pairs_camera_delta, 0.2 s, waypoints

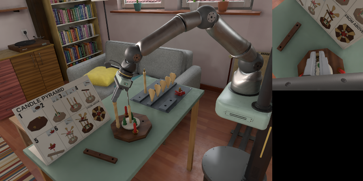R -101 37 881, -41 85 33, -26 -45 85, 6. Base. Camera 642, -7 -87 -48

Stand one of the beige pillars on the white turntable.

position x=+1 y=+13 z=+8 rotation rx=+0.3 ry=+0.3 rz=-0.5 grip=-6 | base forward=+0 left=+0 turn_left=+0.0
